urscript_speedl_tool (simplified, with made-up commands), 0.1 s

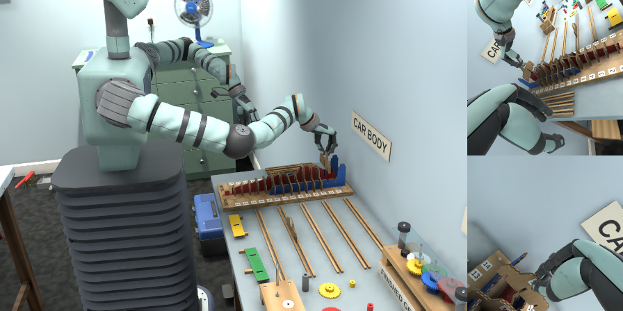R 266 636 1315, 6 100 0, 98 -6 17, 0, tips 13 32 104, 18 44 105, 4 44 105. L 20 614 1509, 0 100 0, -76 0 65, 30, tips 12 -18 105, 18 -60 106, 4 -61 105. Base. Camera 751, -2 43 90, 100 5 0

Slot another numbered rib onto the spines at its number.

right: speedl(in_tool([0.000, -0.006, 0.072, 0.00, 0.00, 0.00]), a=5)
right: rq_move(255)
right: set_thumb([0.000, 0.000, 0.000])
right: set_index([0.000, 0.000, 0.000])
right: set_middle([0.000, 0.000, 0.000])
left: speedl(in_tool([0.000, 0.000, 0.000, 0.00, 0.00, 0.00]), a=5)
left: rq_move(160)
left: set_thumb([0.000, 0.000, 0.000])
left: set_index([0.000, 0.000, 0.000])
left: set_middle([0.000, 0.000, 0.000])
set_base([0.000, 0.000, 0.00])
